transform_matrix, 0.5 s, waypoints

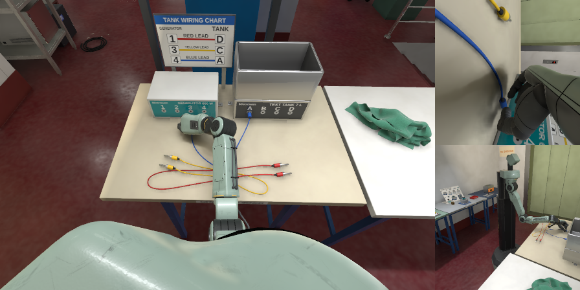R 511 523 17, 59 48 -65, -63 78 1, 12, tips 22 34 128, 23 79 130, 8 52 89, -13 48 79. Base. Head 39 55. Camera 86 46 741, 45 37 -81, 63 -78 0
matrix: -0.504 -0.631 0.589 0.511 -0.405 0.776 0.484 0.523 -0.763 0.005 -0.647 0.017; gripper: 0.012; thumb: 0.022 0.034 0.128; index: 0.023 0.079 0.130; middle: 0.008 0.052 0.089; ring: -0.013 0.048 0.079
base: 0.000 0.000 0.000
head: 0.682 0.952

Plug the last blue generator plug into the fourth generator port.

matrix: -0.504 -0.632 0.590 0.510 -0.406 0.775 0.484 0.524 -0.762 0.004 -0.647 0.002; gripper: 0.013; middle: 0.008 0.052 0.090
